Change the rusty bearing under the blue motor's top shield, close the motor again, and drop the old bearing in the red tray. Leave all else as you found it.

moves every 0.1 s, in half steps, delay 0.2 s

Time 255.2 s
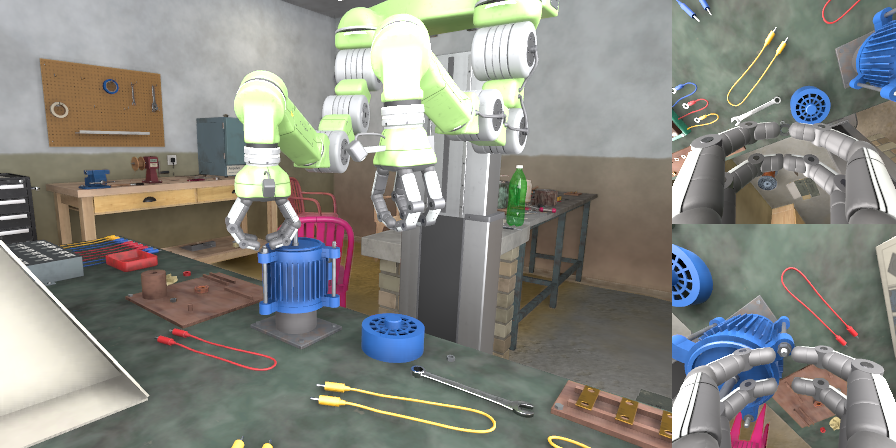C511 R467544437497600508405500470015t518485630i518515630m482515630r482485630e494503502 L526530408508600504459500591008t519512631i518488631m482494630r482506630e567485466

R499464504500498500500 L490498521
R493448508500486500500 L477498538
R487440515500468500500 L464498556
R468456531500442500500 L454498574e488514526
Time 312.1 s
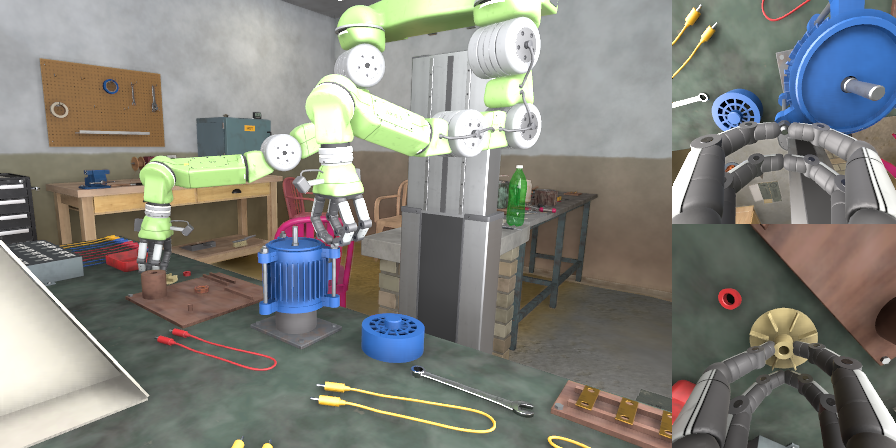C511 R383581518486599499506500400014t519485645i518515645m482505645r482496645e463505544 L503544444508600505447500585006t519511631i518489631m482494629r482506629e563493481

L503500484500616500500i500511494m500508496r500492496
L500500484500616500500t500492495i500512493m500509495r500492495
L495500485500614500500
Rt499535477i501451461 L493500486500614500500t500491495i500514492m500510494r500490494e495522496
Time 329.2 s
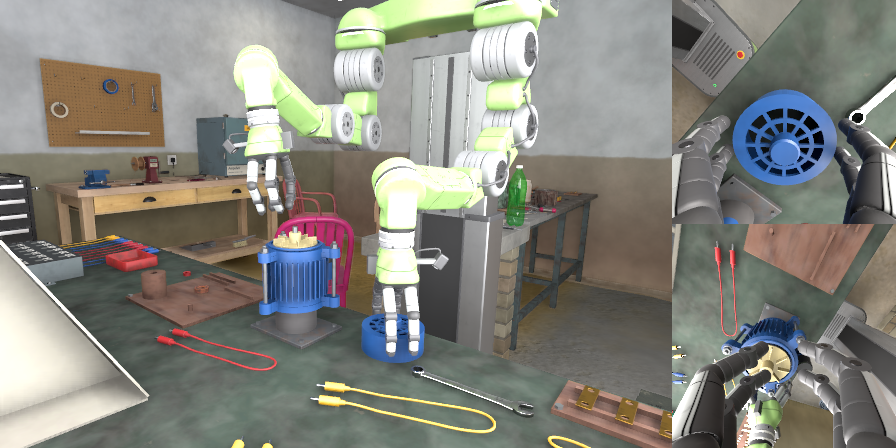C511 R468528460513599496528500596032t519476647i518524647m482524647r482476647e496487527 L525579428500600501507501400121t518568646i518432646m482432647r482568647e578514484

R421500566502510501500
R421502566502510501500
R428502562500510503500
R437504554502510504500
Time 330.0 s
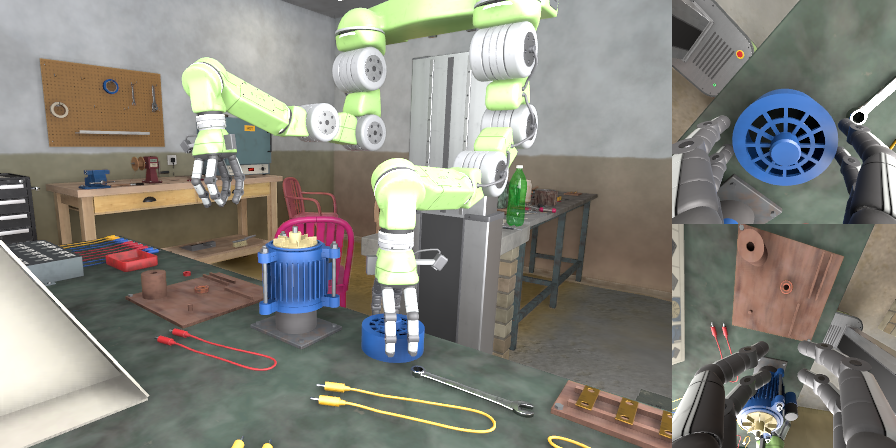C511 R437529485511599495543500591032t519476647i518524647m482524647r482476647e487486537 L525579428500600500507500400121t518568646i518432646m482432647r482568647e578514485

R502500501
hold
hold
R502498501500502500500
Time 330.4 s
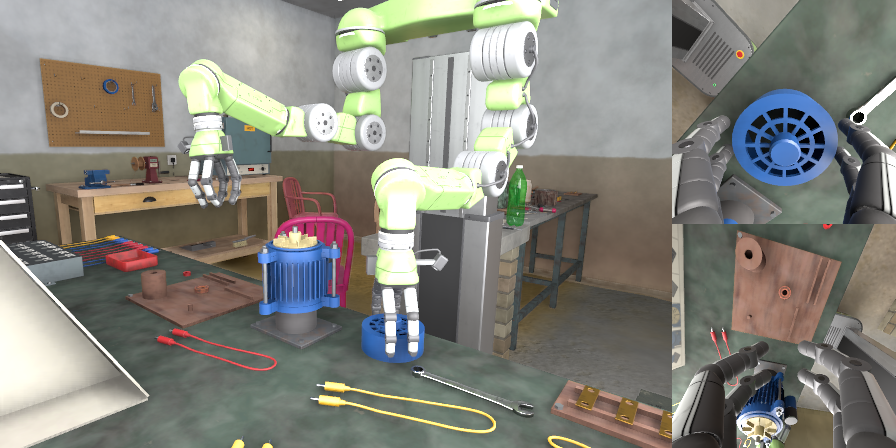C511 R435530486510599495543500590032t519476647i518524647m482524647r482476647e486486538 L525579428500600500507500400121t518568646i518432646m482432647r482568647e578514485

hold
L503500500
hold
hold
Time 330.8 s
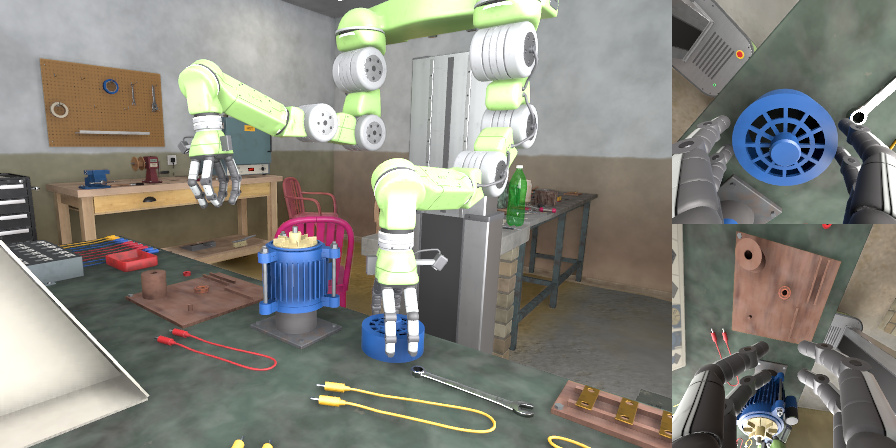C511 R435530486510599495544500590032t519476647i518524647m482524647r482476647e486486538 L525579428500600500507500400121t518568646i518432646m482432647r482568647e578514485

hold
Rt500498501i500503501m500502501r500497501
Rt500486504i500515504m500514504r500485504
Rt500472504i500532504m500532504r500468504
Rt500459500i500543500m500543500r500457500
Rt500463496i500537496m500538496r500463496
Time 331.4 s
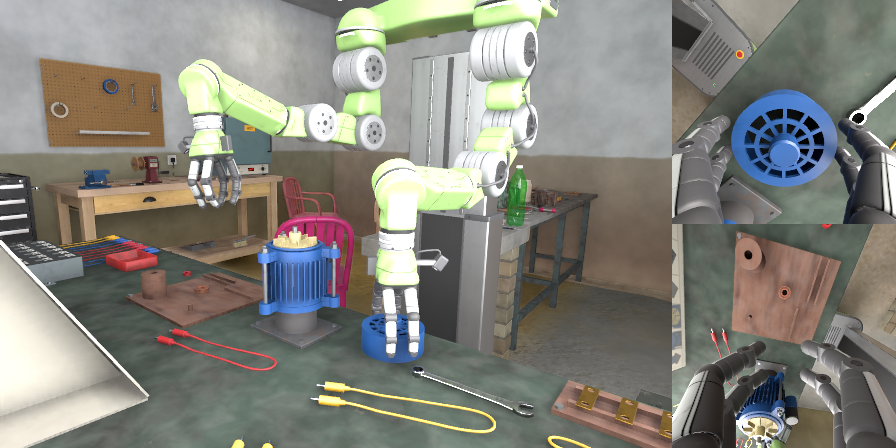C511 R435530486510599495544500590047t519468650i518531649m482531649r482469649e486486538 L525579428500600500507500400121t518568646i518432646m482432647r482568647e578514484

Rt500476495m500523495
hold
hold
hold
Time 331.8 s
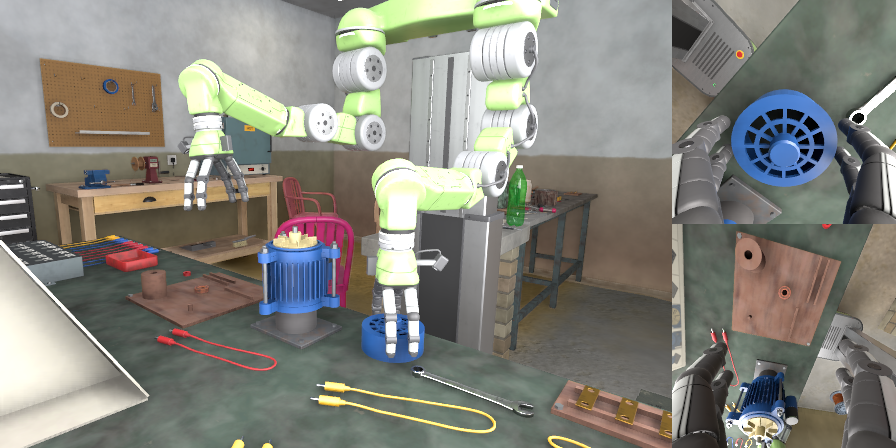C511 R435530486510599495544500590126t519427647i518572647m482572647r482428647e486486538 L525579428500600500507500400121t518568646i518432646m482432647r482568647e578514484

R498498509t500506501i500498500m500497500r500503500 Lt500495500i500503500m500501499r500498499
R490500518t500515500i500492500m500492500r500508500 Lt500490500i500509500m500507499r500492499
R476502537500504500500t500513500i500488500m500488500r500512500 Lt500487500i500512500m500511500r500489500
R461502557500506500500t500509500i500489500m500489500r500511500 Li500512500m500512500r500488500
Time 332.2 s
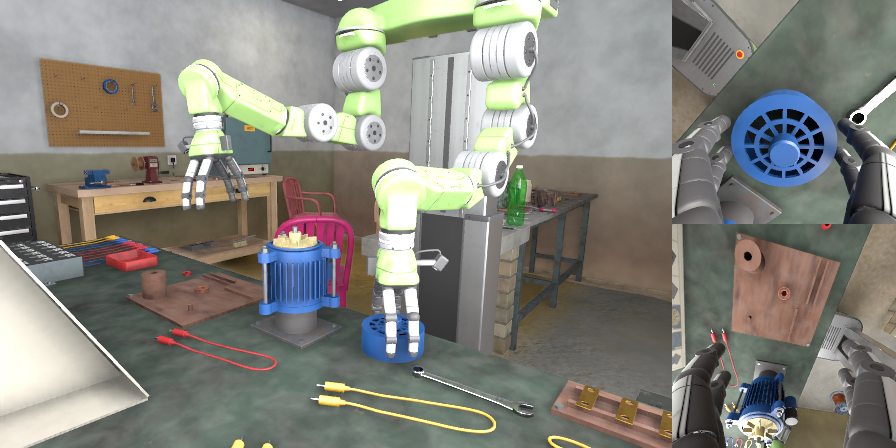C511 R435530487510599495544500590126t519427647i518573647m482573647r482427647e486486538 L525579428500600500507500400119t518567646i518432647m482433647r482567647e578514484

R451506571500508503500t500505500i500489500m500489500r500511500 Lt500494500i500505500m500511500r500494500
R445512579500508503500t500504500i500489500m500489500r500511500 Lt500506500i500502500m500501500r500498500
R442522582502510501500t500505500i500489500m500489500r500511500 Lt500489503i500526501m500525501r500473501
R442528582502510501500t500505500i500489500m500489500r500511500 Lt500469500i500551493m500550494r500448493
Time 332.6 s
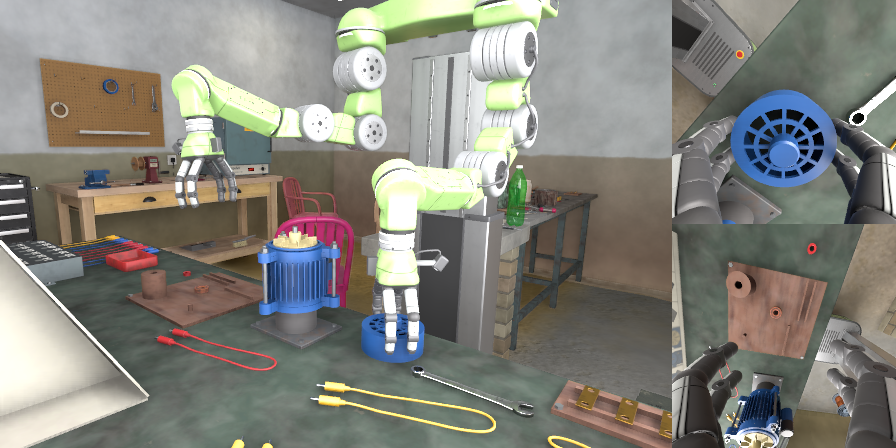C511 R425531500509599495548500588100t519442647i518558647m482558647r482442647e484486542 L525579428500600500507500400099t518557646i518442646m482442646r482558646e578514484

R446540577502510501500t500507500i500489497m500489496r500511496 Lt500455495i500566481m500567482r500432482
R451550571502512501500t500508500i500489493m500489492r500511492 Lm500565482r500432481
R458564564502512501500t500508499i500488487m500488486r500512486
R464574554500512503500t500508496i500488486m500488487r500512487
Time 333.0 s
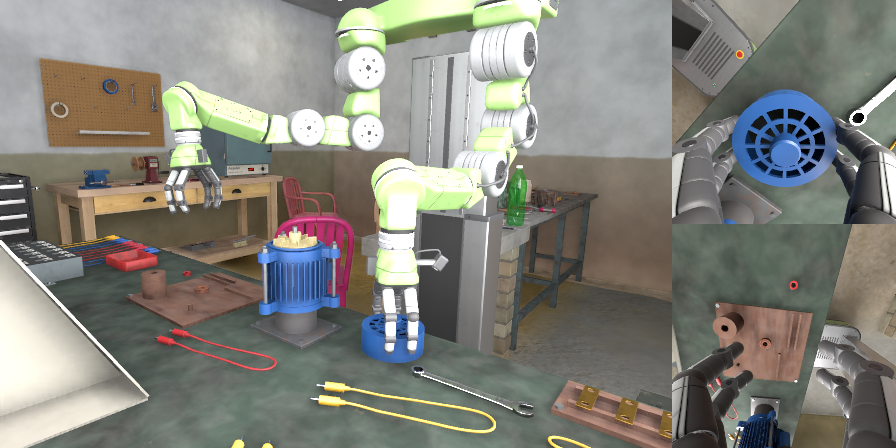C511 R412539517509599494555500584080t519449647i518544646m482544645r482456645e478489548 L525579428500600500507500400094t519556648i518446647m482445647r482557646e578514484

R472586542502512504500t500509493i500489490m500489491r500511491
R482594530502510504500t500509490i500490495m500489496r500511496e492538509 Le498498499
R490598518500510503500t500512487i500490499m500490499r500509499
R496596507500508503500t500511491i500495500m500495500r500505500 Lt499459495i500563482m500563483r500434482
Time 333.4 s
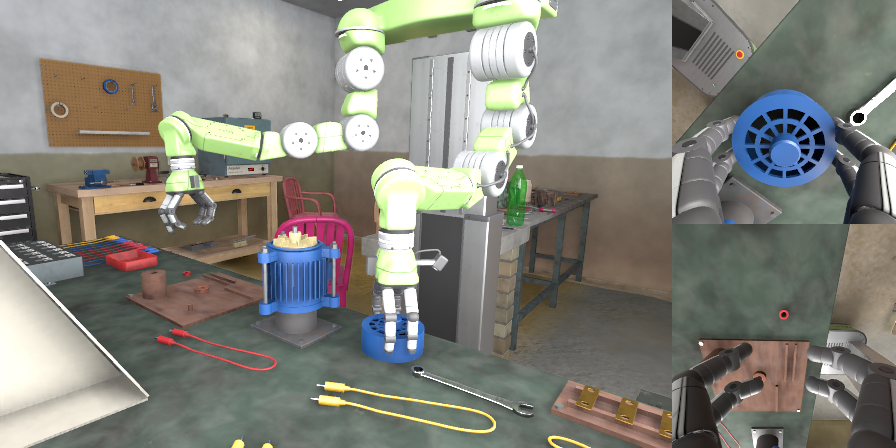C511 R405556528508600495562499579054t519460642i518529631m482529631r482471631e474497551 L525579428500600500507500400094t519556648i518446647m482445647r482557646e578514484

R502584501t500509494i500496500m500496500r500504500
R504568498t500506498r500502500 Lt499460495i500562483m500562484r500435483
R504542498t500505499
R503520500t500505500
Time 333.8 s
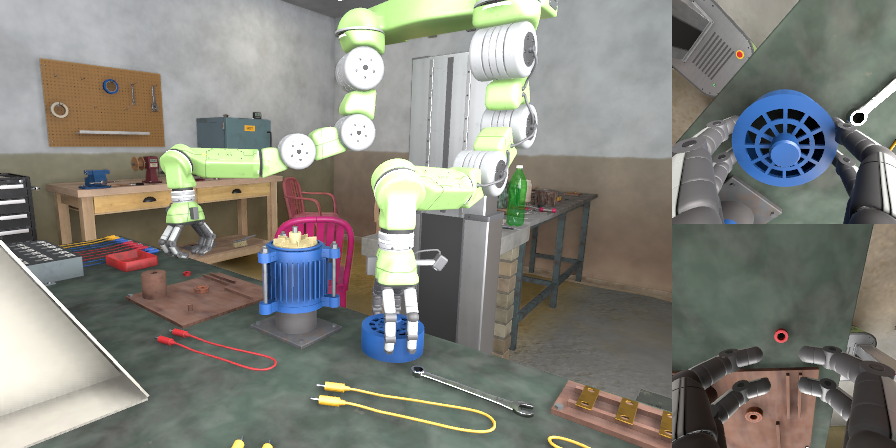C511 R403576530508600494565499576034t519473631i518522631m482522631r482478631e473504552 L525579428500600500507500400094t519556648i518446647m482445647r482557646e578514484

R503506500t500505500i500497499m500498499r500502499
Rt500506498i500494497m500494497r500506497 Lt499461496m501561485r501436484
Rt500500499i500499500m500499500r500501500
Rt500499501i500502501m500502501r500498501
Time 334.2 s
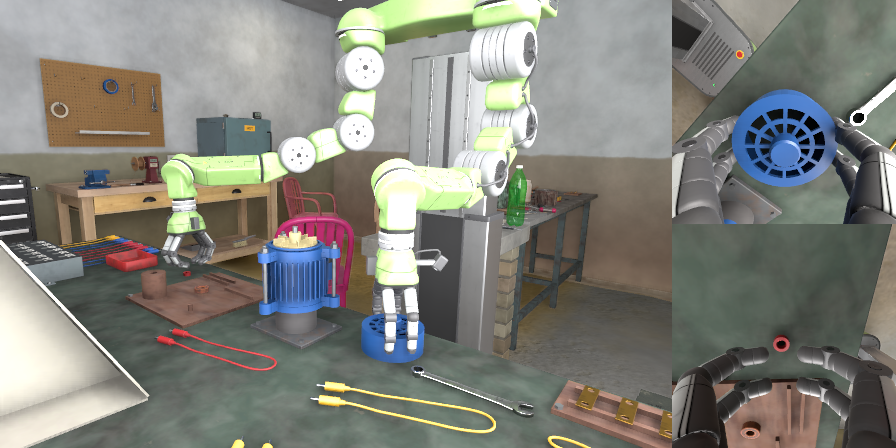C511 R403581530507600494565500576026t519479630i518520630m482520630r482480630e473507552 L525579428500600500507500400094t519556647i518446647m482445647r482557646e578514484

hold
hold
hold
hold
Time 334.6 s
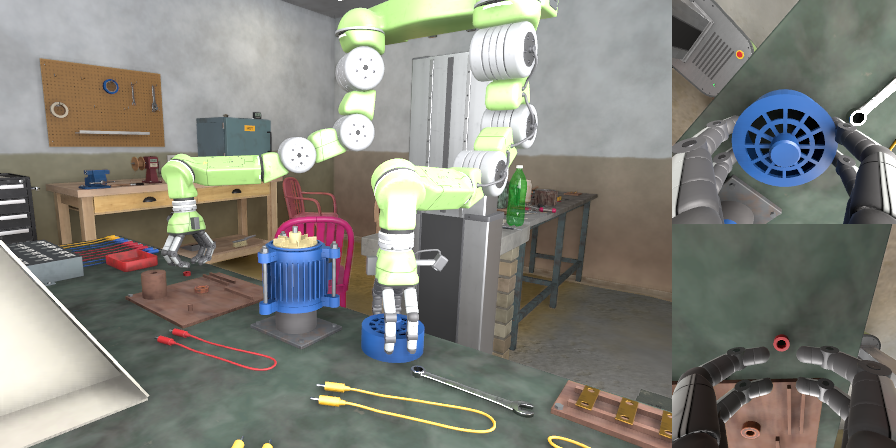C511 R403581530507600494565500576026t519479631i518521631m482521630r482479631e473507552 L525579428500600500507500400094t519556648i518446647m482445647r482557646e578514484

hold
R504498498
hold
Li501561484m501561485r501436484
hold
Li501562484m501561485r501436484
Li501562484m501561485r501436484
R503500500 Li501562484m501561485r501436484
R501502498 Li501562484m501561485r501436484
R500510500 Li501562484m501561485r501436484
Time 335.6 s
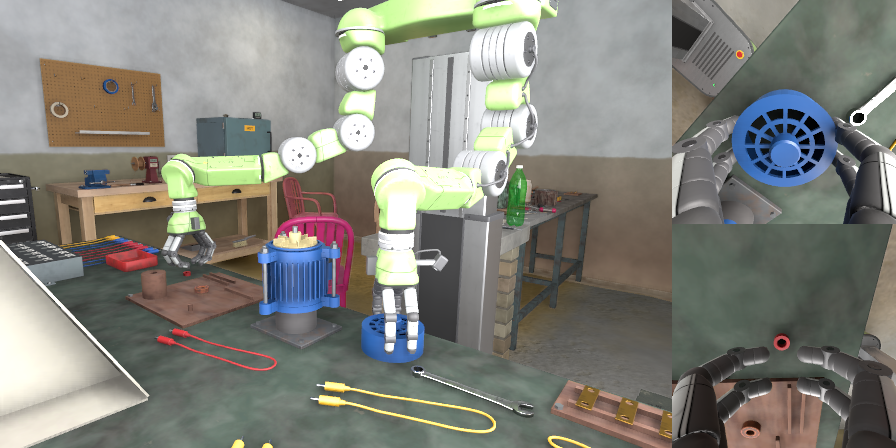C511 R403581529507600494565500576027t519479631i518521631m482521631r482479631e473507552 L525579428500600500507500400094t519556648i518446647m482445647r482557646e578514484

R498516499 Li501562484m501561485r501436484
R500518500 Li501562484m501561485r501436484
R503514500 Li501562484m501561485r501436484
R503510500 Li502562484m502561485r502436484
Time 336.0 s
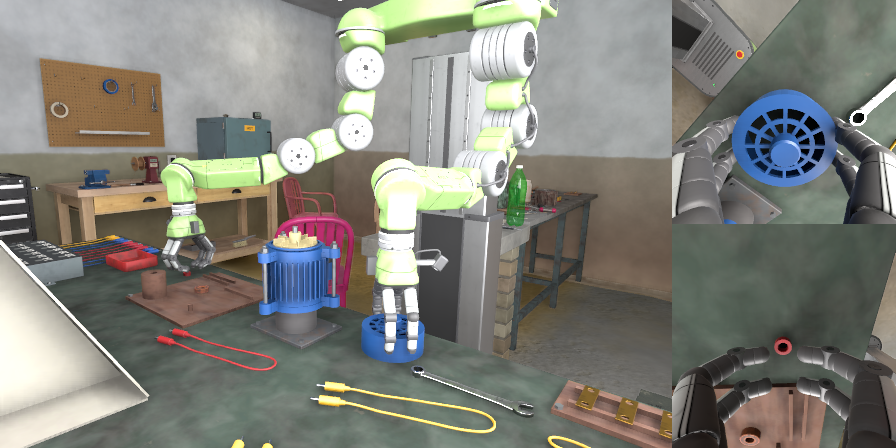C511 R403584529507600494565500576027t519479631i518521631m482521631r482479631e473507552 L525579428500600500507500400094t519556648i518446647m482445647r482557646e578514484

R502504501 Li502562484m502561485r502436484
R502500501 Li502562484m502561485r502436484
Li502562484m502561485r502436484
Li502562484m502561485r502436484
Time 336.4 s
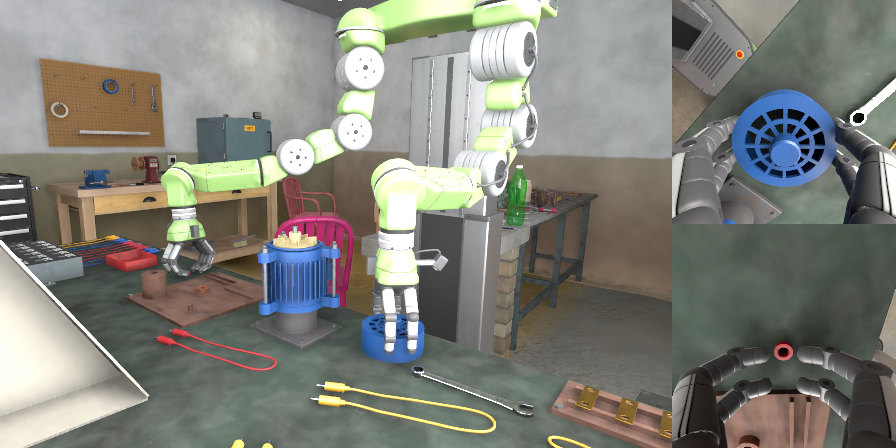C511 R403586529507600494565500576027t519479631i518521631m482521631r482479631e472508552 L525579428500600500507500400094t519556648i518446647m482445647r482557646e578514484

Li502562484m502561485r502436484
Li502562484m502561485r502436484
Li502562484m502561485r502436484
Rt500504500i500497500m500497500r500503500 Lt498461496i502562484m502561485r502436484
Rt500506500i500495500m500495500r500505500 Li502562484m502561485r502436484
Ri500495500 Li502562484m502561485r502436484
Rt500504500i500495500m500495500r500505500 Li502562483m502562484r502436483
Ri500495500m500495500r500505500 Li502562483m502562484r502436483
Rt500502500i500495500m500495500r500505500 Li502562483m502562484r502436483
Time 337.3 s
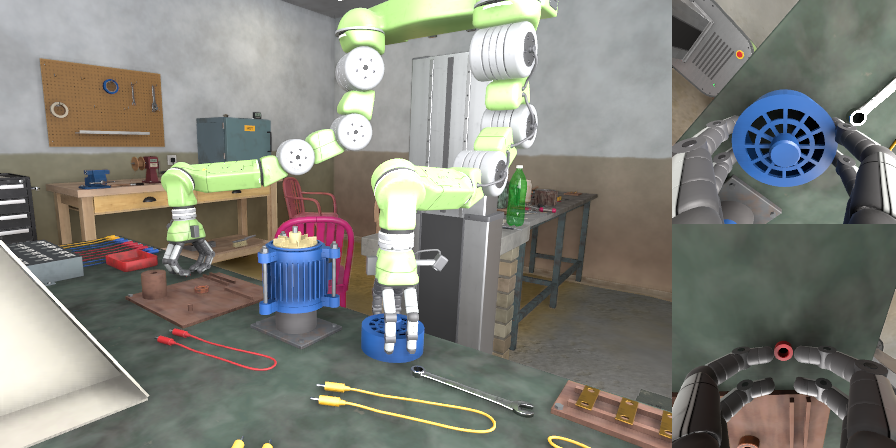C511 R403586529507600494565500576018t519484631i518517631m482517631r482483631e472508552 L525579428500600500507500400094t519556648i518446647m482445647r482557646e578514484

Rt500503499i500495500m500495500r500505500 Li502562484m502561485r502436484
Rt500499499i500500499m500495500r500505500 Li502562484m502561485r502436484
Ri500500499m500495500r500505500 Li502562484m502561485r502436484
Rm500495500r500505500 Li502562484m502561485r502436484
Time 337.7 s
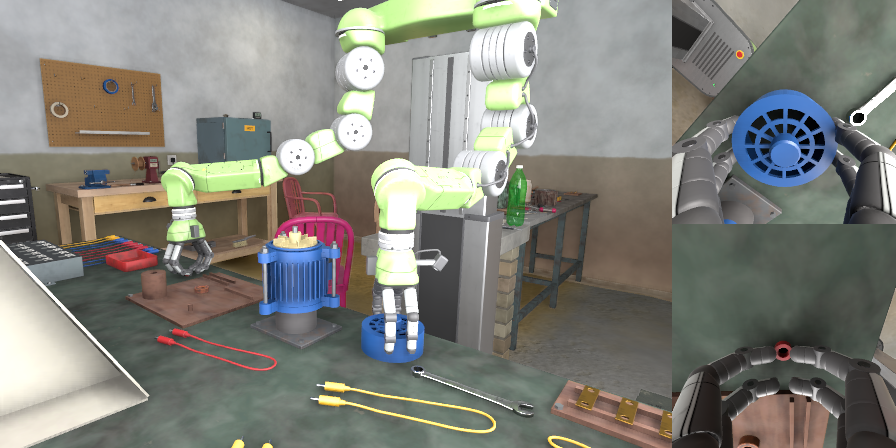C511 R403586529507600494565500576013t519485632i518514631m482512631r482488631e472508552 L525579428500600500507500400094t519556648i518446647m482445647r482557646e578514484

Rm500495500r500505500 Li502562483m502562484r502436483
Rt500503499i500497498m500498498r500502498 Li502562483m502562484r502436483
Rt500503500i500498500m500498499r500503499 Li502562483m502562484r502436483
Rt500501500i500500501m500499499r500501499 Li502562484m502561485r502436484
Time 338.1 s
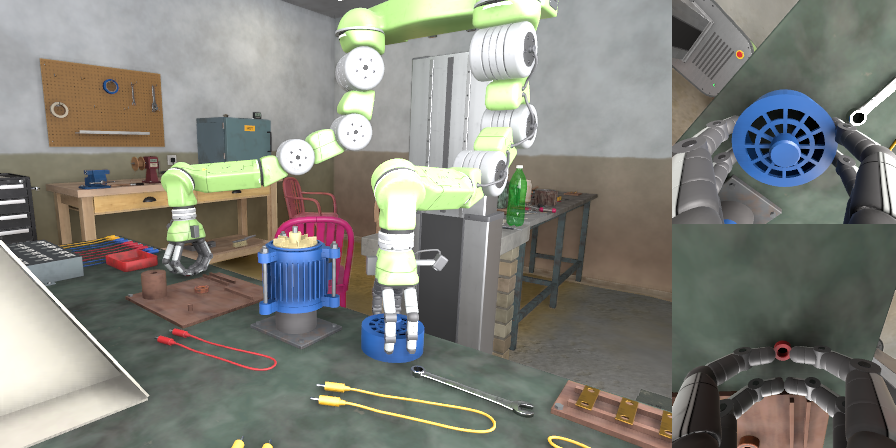C511 R403586529507600494565500576013t519485630i518514630m482507631r482493631e472508552 L525579428500600500507500400094t519556648i518446647m482445647r482557646e578514484

Rt500503499i500497498m500496498r500504498 Li502562484m502561485r502436484
Rt500505497i500493496m500492496r500507496 Li502562484m502561485r502436484
Rt500506497i500491495m500491495r500509495 Li502562484m502561485r502436484
Rm500491495 Li502562483m502562484r502436483
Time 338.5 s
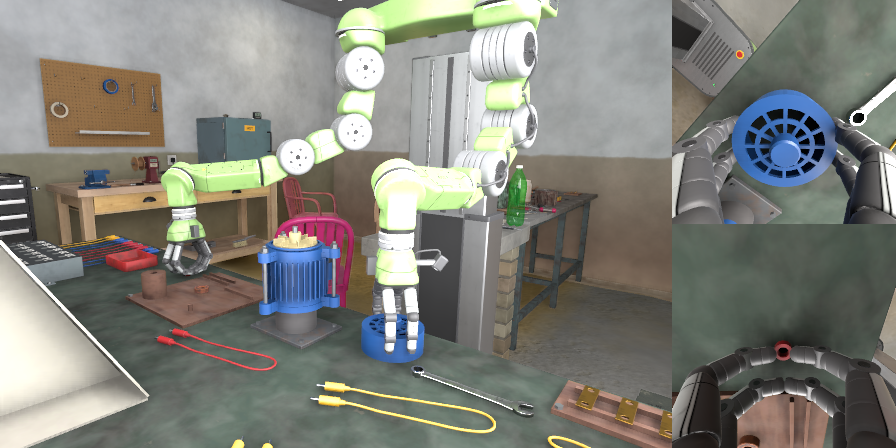C511 R403586529507600494565500576013t519486631i518514631m482507631r482493631e472508552 L525579428500600500507500400094t519556648i518446647m482445647r482557646e578514484

Ri500490495r500509495 Li502562483m502562484r502435483
Li502562483m502562484r502435483
Li502562484m503561485r502436484
Li503562484m503561485r502436484
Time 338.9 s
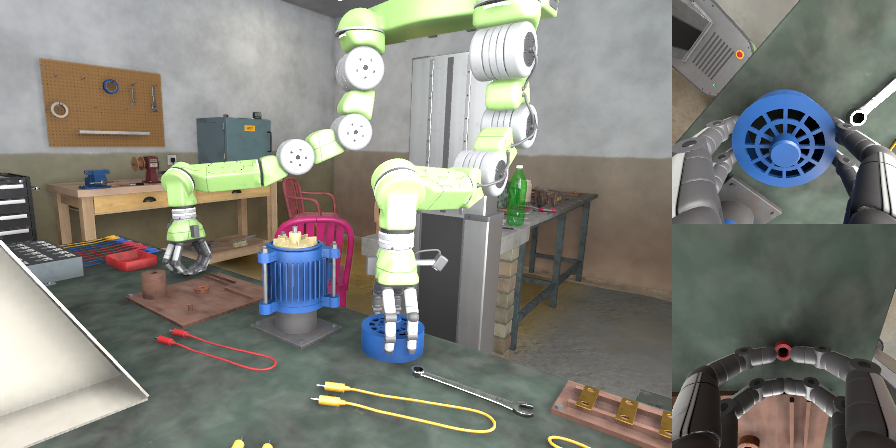C511 R403586529507600494565500576012t519486631i518514631m482506630r482494630e472508552 L525579428500600500507500400094t519556648i518446647m482445647r482557646e578514484

Li503562484m503561485r503436484
Li503562484m503561485r503436484
Li503562483m503562484r503435483
R503498500 L503496500i503562483m503562484r503435483
R503494500 L503490500i503562483m503562484r503435483
R503486500 L502478501i503562484m503561485r503436484
R502476501 L502462501i503562484m503561485r503436484
R502456501 L502440501500496500500i503562484m503561485r503436484e497488497
